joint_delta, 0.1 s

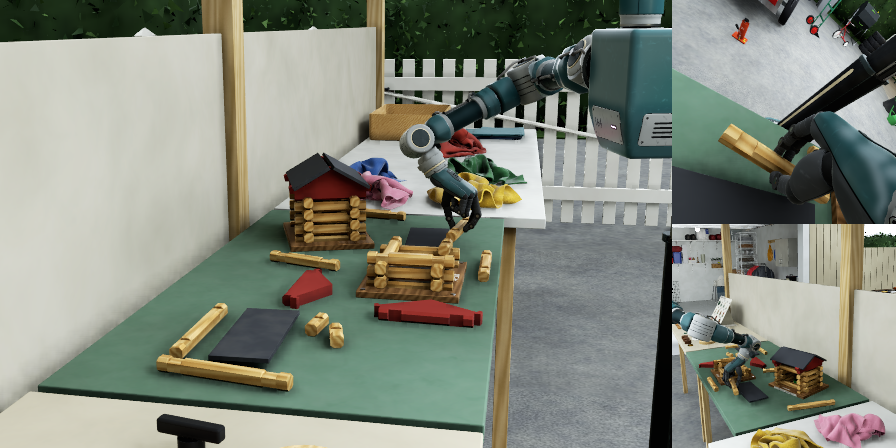R joints 25 82 -51 99 100 -95 -143, 281 -414 59, 0 -1 -100, -92 40 -1, 17, tips 15 31 124, 23 63 125, 7 62 125, -10 41 58, -21 40 52. Torso joints 739. Base. Camera 668 1505 524, -5 -97 -23, -100 5 -1

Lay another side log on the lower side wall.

R498505518494584555642485t502519494i499490497m499490496r499501499l500501499
